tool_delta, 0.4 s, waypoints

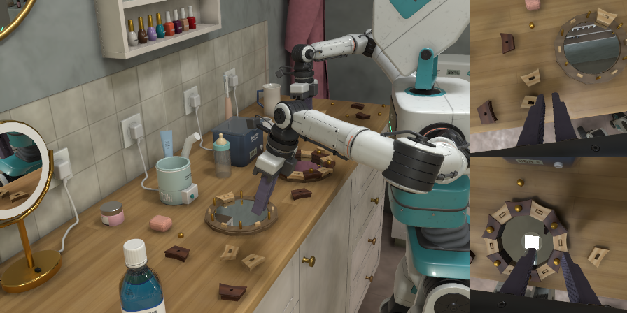R 212 596 1603, 2 99 -11, 51 9 85, 47. L 31 586 1056, -28 95 15, 48 0 88, 14. Base. Camera 715, -2 39 92, 100 5 0

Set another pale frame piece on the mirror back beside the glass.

R482626563493494532500 L500500500500500500500 B500500500
